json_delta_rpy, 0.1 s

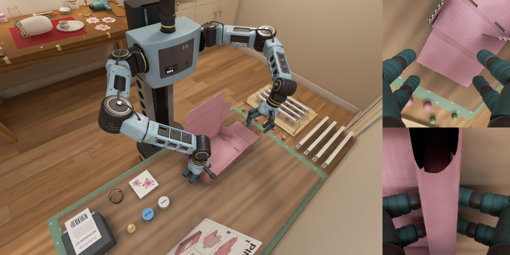R 506 -192 5, 0 0 -100, 4 -100 0, 3, tips 19 -10 106, 19 9 106, -19 9 106, -19 -10 106. L 532 161 115, -6 -22 -97, -80 -57 17, 70, tips 18 43 131, 19 -43 131, -19 -42 131, -19 43 131. Base. Camera 741 -486 782, -45 45 -77, 65 76 6

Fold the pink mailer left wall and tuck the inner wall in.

{"right": {"grip": 0.00}, "left": {"position": {"x": 5.3, "y": 1.9, "z": -2.2}, "rotation": {"roll": -1.9, "pitch": -2.6, "yaw": -5.5}, "grip": 0.63}}
